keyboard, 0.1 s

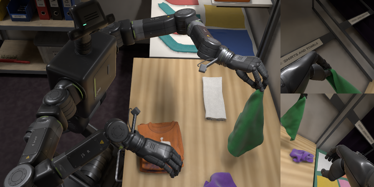R 91 928 536, 35 93 -12, 88 -37 -29, 34, tips 15 22 124, 21 71 125, 4 71 125, -13 72 122, -27 74 109. L 407 793 758, 59 67 -45, -53 74 40, 0, tips 14 -39 125, 22 -52 126, 4 -52 127, -13 -47 122, -28 -49 109. Base. Camera 2009, 0 74 68, 100 0 0

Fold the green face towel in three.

R> x1
